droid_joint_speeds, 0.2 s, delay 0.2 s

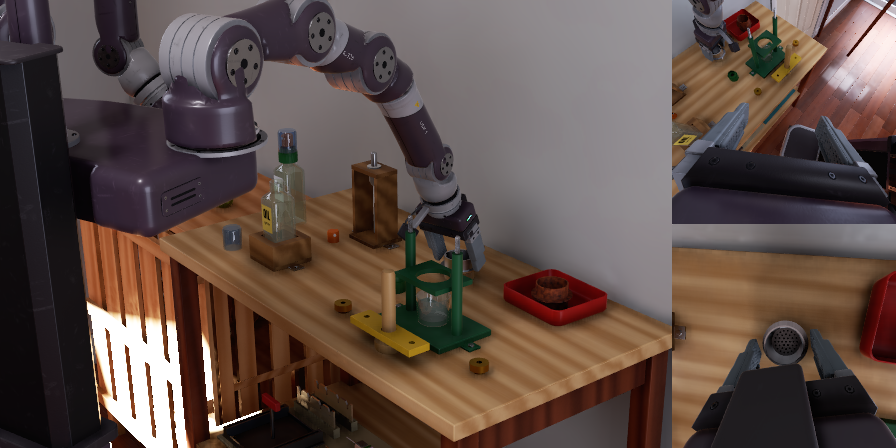R joints 4 86 18 41 0 10 1, 641 -232 43, 42 -3 -91, -9 -100 -1, 72. L joints -11 1 58 123 117 44 -8, 281 8 286, 17 -66 -73, -98 -18 -7, 94. Torso joints 947. Base. Camera -990 -1099 813, 77 53 -36, 56 -83 -3

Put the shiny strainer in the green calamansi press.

[-0.01, -0.01, 0.02, 0.01, -0.12, -0.06, 0.12, 0.78, 0.00, 0.00, 0.00, 0.00, 0.00, 0.00, 0.00, 0.00, 0.000, 0.000, 0.000, 0.00]
